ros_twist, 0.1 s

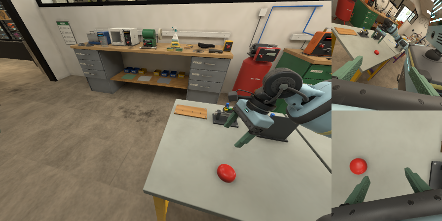R 458 -311 95, 5 26 -96, 99 -17 0, 82. L 341 233 314, 5 -97 -24, -91 -14 38, 110. Base. Camera 213 -16 432, 78 -14 -61, -18 -98 0

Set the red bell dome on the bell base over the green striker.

right_twist: {linear: {x: -0.172, y: 0.108, z: -0.068}, angular: {x: -0.55, y: 0.02, z: 0.32}}
right_gripper: {position: 0.082}
left_twist: {linear: {x: 0.000, y: 0.000, z: 0.000}, angular: {x: 0.00, y: 0.00, z: 0.00}}
left_gripper: {position: 0.110}
cmd_vel: {linear: {x: 0.000, y: 0.000}, angular: {z: 0.00}}
